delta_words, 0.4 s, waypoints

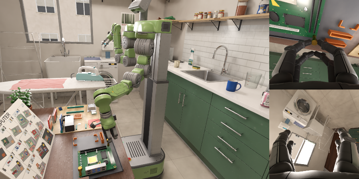R -297 126 1899, -44 62 65, -55 39 -74, 126, tips 18 -74 147, 18 74 147, -18 74 147, -18 -74 147. L -107 558 744, 15 98 10, -50 -1 87, 13, tips 19 14 146, 18 -14 146, -18 -6 143, -18 7 143. Base. Camera 1381, 1 34 94, 100 -4 0

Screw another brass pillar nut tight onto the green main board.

R right 0t500500500i500500500m500500500r500500500 L right 1 near 15 cw 53 close 12t500491496i500511496m500505498r500495498 B500500500
